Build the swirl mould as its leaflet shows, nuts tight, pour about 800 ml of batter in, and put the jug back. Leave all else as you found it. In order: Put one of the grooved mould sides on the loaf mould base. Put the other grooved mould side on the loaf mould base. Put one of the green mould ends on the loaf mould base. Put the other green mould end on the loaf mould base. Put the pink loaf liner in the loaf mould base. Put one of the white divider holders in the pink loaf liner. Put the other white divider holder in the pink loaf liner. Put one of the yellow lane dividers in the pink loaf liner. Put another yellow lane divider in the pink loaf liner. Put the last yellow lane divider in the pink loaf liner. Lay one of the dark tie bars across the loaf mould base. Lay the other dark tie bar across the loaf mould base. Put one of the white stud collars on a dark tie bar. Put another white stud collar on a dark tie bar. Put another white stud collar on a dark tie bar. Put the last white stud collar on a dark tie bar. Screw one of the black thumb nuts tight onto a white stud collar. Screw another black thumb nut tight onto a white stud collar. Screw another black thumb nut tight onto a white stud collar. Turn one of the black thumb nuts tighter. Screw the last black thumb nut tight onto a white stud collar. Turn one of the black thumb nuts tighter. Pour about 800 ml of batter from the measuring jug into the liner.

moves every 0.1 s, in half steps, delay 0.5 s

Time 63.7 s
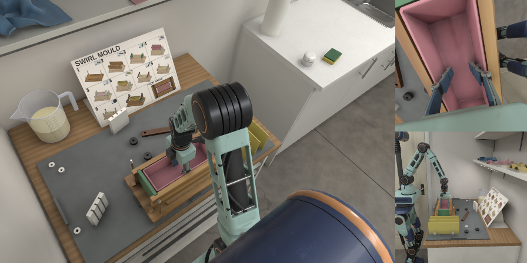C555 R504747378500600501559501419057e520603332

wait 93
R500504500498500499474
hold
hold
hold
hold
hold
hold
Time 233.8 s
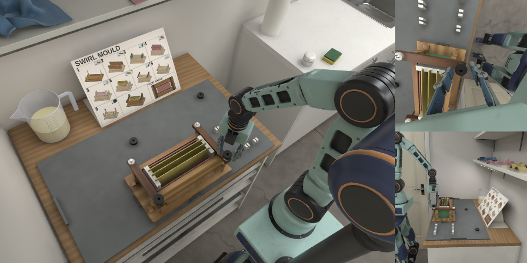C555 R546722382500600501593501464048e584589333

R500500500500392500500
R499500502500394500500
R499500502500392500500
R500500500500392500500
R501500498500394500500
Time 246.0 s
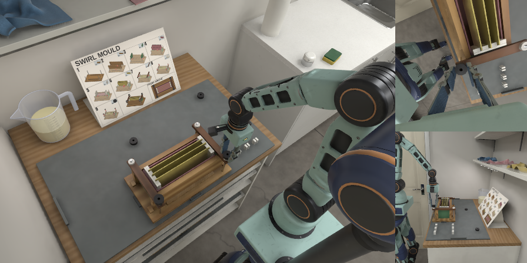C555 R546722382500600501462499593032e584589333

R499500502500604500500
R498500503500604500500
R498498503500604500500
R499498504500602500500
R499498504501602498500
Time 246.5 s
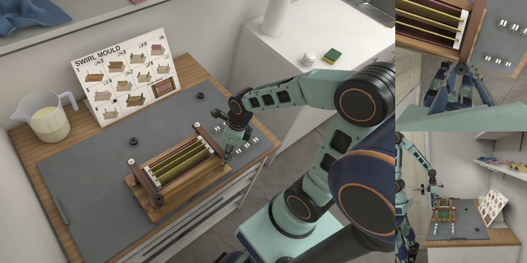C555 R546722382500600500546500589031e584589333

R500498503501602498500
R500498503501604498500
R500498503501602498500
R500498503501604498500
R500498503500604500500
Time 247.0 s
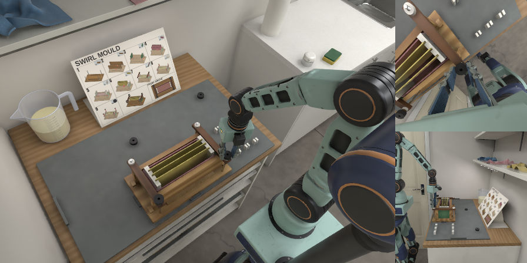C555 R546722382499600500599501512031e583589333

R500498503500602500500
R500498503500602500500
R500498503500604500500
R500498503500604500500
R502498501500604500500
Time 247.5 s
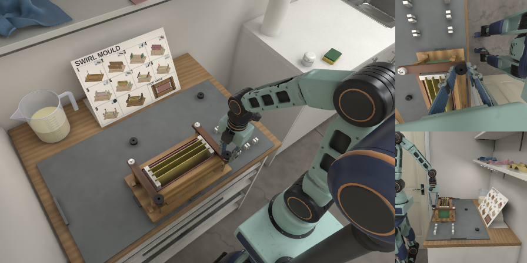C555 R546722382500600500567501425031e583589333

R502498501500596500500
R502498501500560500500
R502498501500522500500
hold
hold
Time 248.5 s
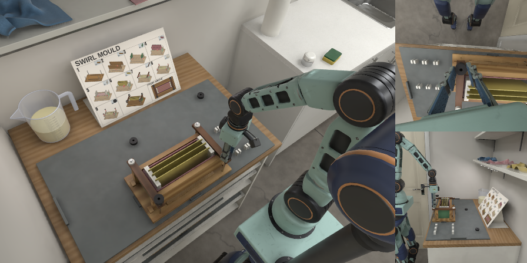C555 R546722382499600501443500418031e583589333

hold
hold
hold
R500502500
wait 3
R500482500
R499464502500500500510
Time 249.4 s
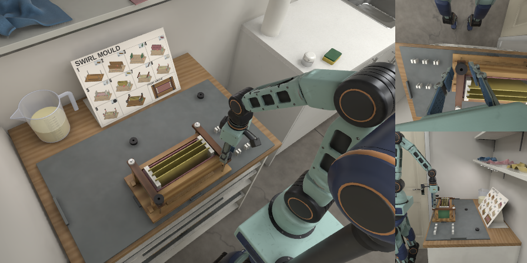C555 R546722382499600501444500417046e583589333

R497446508500496500500
R494444521498488499500
R490462550498472499500
R484492578500458500500
R480516594500448500500
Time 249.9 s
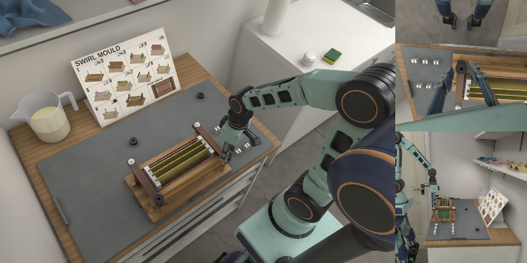C555 R546719382499600501444500417049e586589331

R479526599500446500500
R479528602500444500500e437526578
R479530602502444501500
R479530599502444501500
R480530600503444500500
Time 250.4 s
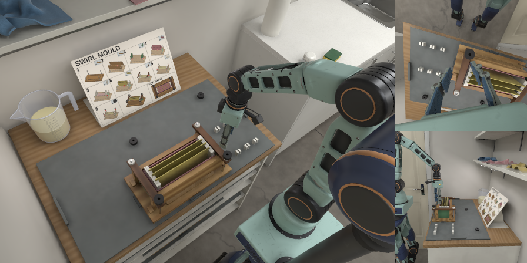C555 R543711395499600501465500406056e584589333

R479528602504446501500
R479528602503444502500
R479530602502444501500
R480530600502446501500
R478530600502444501500
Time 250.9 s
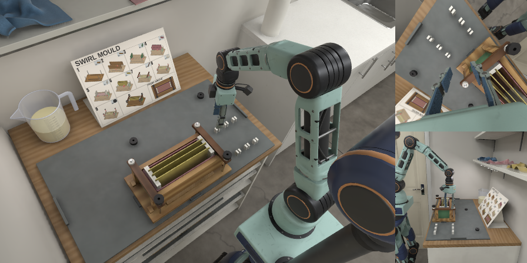C555 R538720424500600499522499402056e567599359

R478528600502444501500
R479528599503446502500
R479530599503446502500
R478534596502446501500
R479542592502450501500
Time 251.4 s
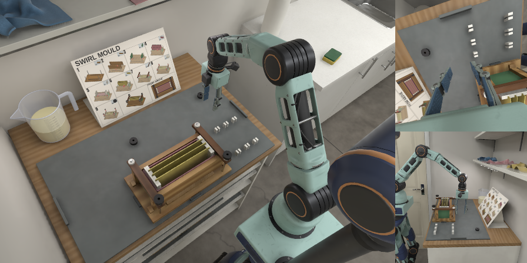C555 R533727449500600499564499423056e563611377

R485552566502464501500
R490558540503478502500
R496550519504490501500
R497536508
R499518502
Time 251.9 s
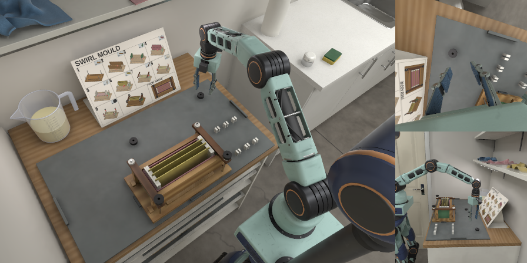C555 R527736478500600499595500468056e560642401

R500506500
hold
hold
R500508500500496500500
R503516500499492502500
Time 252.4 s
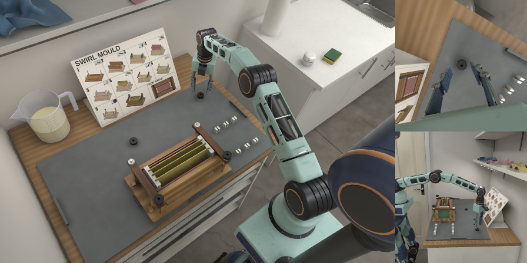C555 R526747483500600500598500478056e559654405

R503526500
R502532501500498500500
R500530500
R498520499
R501512498
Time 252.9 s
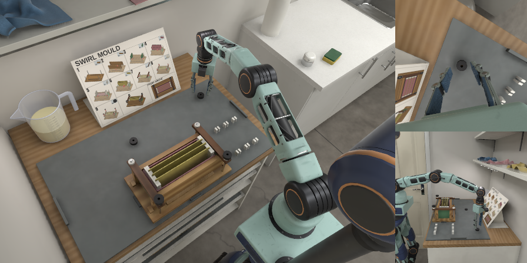C555 R526749483499600500598501481056e559655405

R500504500
hold
R500500500502500501460
R500500500502500501460
R500500500500500500460
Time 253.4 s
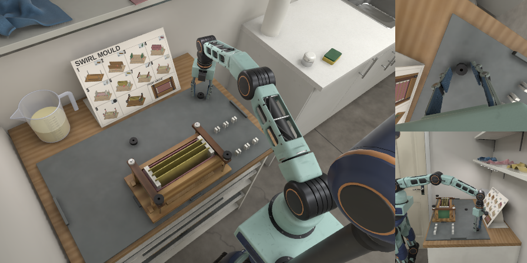C555 R526755483499600500598501482056e559658406

R500500500500500500460
R500500500500500500464
hold
hold
hold
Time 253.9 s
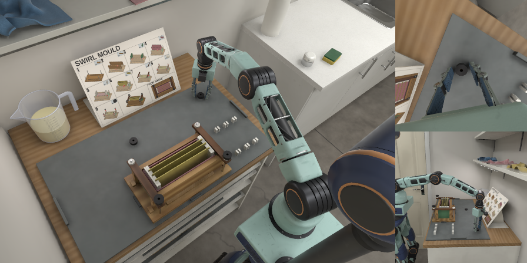C555 R526755483499600501598501482035e559657406

hold
hold
R500482500
R500462497500498500500
R498440486500490500500
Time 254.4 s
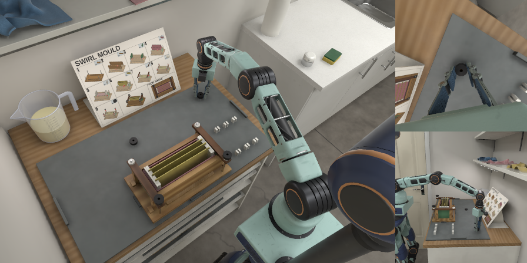C555 R526755483499600501598501482030e559657406

R498432469498478499500
R495430444498460499500
R494438421498446499500
R491440408500436500500e530396450
R490442406498434499500
R492446407497434498500
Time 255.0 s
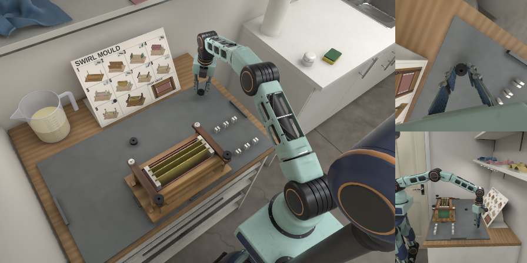C555 R526746481499600501599501487030e559652404

R492446407496434499500
R492446407497434500500
R491446408498434499500
R490446406498432499500
R489446407498434499500
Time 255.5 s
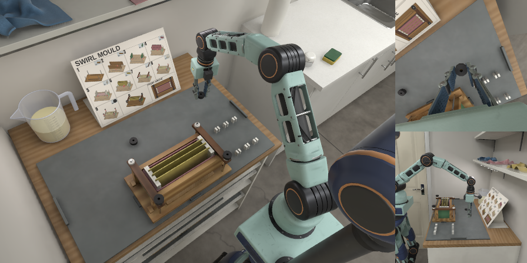C555 R524730459499600502592500540030e565625392

R491454411498438499500
R491470418497442498500
R495504444496460499500
R497534470497478500500
R497544490497490500500
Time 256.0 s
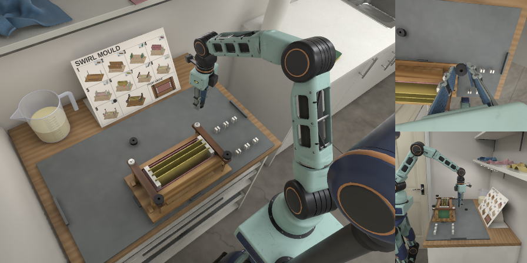C555 R521714431499600502546499589030e574604372

R497536498
R500520500
hold
hold
hold
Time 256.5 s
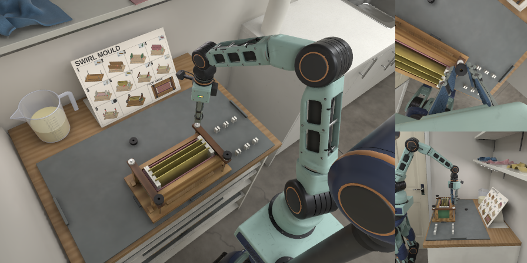C555 R519715418499600500515500599030e576600366

R499504502
R499508502503500500500
R497510500
R498510499
R500510500
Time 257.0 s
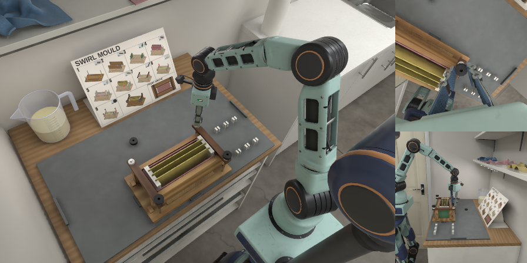C555 R519718418499600500514500599030e575602368

R500510500500508500500
R500506500500544500500
R500502500499584502500
R499500502499604502500
R500500500499608502500
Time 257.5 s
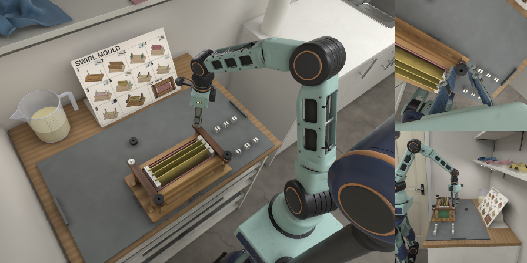C555 R519721418500600501514499599030e574602369

R500500500500608503500
R498500499500608503500
R498500499499608504500
R497500500499606504500e490498490
R497500500500606503500
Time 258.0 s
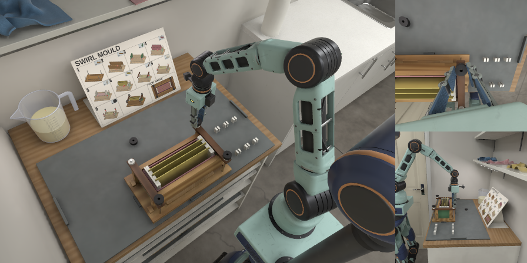C555 R519722418500600501570499572030e571602367

R497500500500608503500
R497498500500608503500
R497498500500608503500
R497498500502606504500
R497498500502608504500
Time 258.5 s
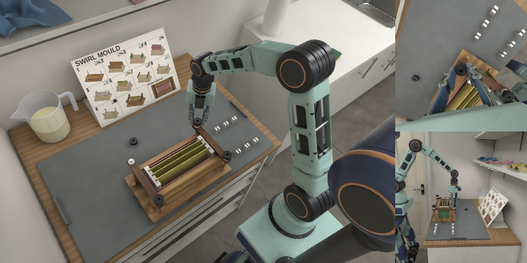C555 R519722418500600501595500469030e565601362

R496498499502608504500
R496498499502608504500
R496498499502610504500
R496496499503600502500
R494492501503562502500e497496490
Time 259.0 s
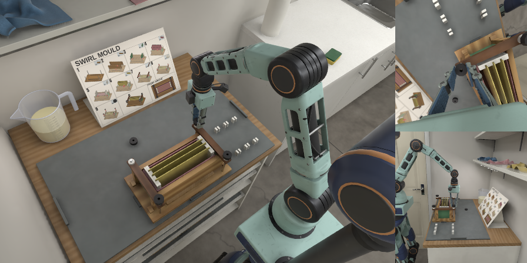C555 R519722418500600500535500406030e560601359

R496488502e506494495
Re506494495
R496486502503500502500
hold
hold
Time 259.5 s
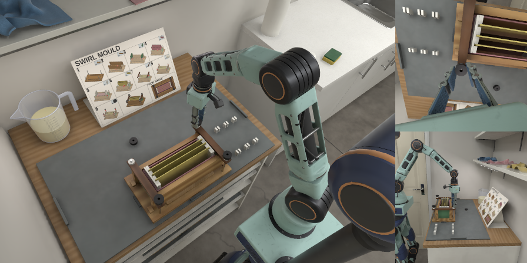C555 R519722418499600500441500419030e555602355

R497486500
R497488500503496500518
R497492500503484500500
R499496502503466500500
R499498502503434500500
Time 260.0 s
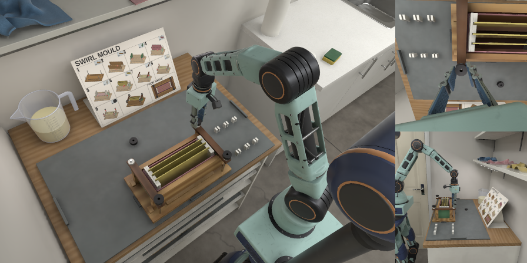C555 R519722418499600500440500420030e556601355

R499498502504404501500
R499498502503392502500
R501498498501390498500
R503500500501392498500
R500500500500394500500
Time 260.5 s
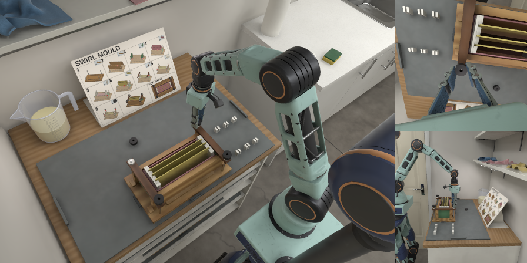C555 R519722418500600500455500411030e556602356

R503500500500392500500
R503500500501392498500
R500500500501396498500
R500500500498394499500e523504520
R500502500498392499500
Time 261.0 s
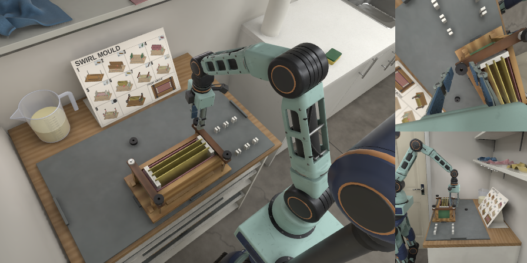C555 R519722418499600502549502413048e561601359

R502500501500394500500
R500500500500392500500
R500500500501392498500
R500502500501396498500
R500500500500392500500
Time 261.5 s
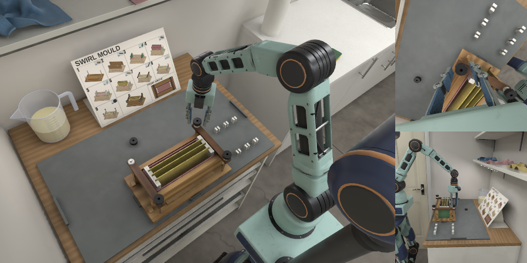C555 R519722418499600501600501494048e566601363

R500500500498394499500
R500500500501394498500e523506522
R500500500501392498500
R502500501498396499500
R500500500498396499500
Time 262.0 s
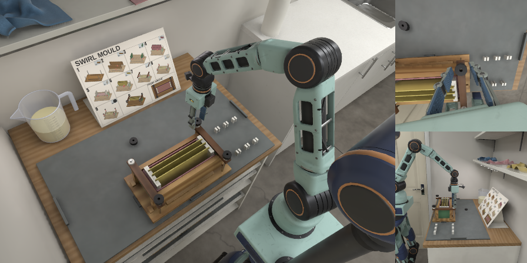C555 R519722418499600502558499581048e571602367

R500500500500392500500
R501500498500392500500
R502500501500410500460
R499502502500482500460
R500502500500558500460
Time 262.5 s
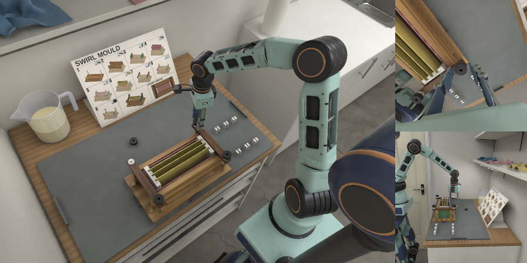C555 R519722418499600501464499593048e577603372

R498498499500596500463
R498498499500604500500
R498498499502604501500
R497498500502604501500
R497498500499604502500
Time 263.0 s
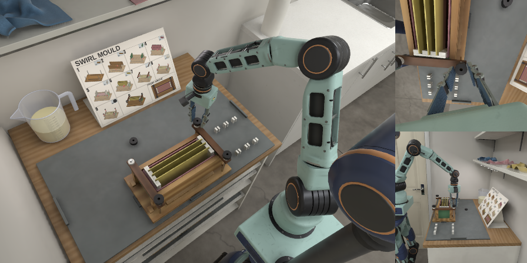C555 R519722418499600501426499567033e580605375

R497498500500606503500
R497498500502604501500
R498498503502602501500
R498498503500604503500e488498489
R498498503502604501500
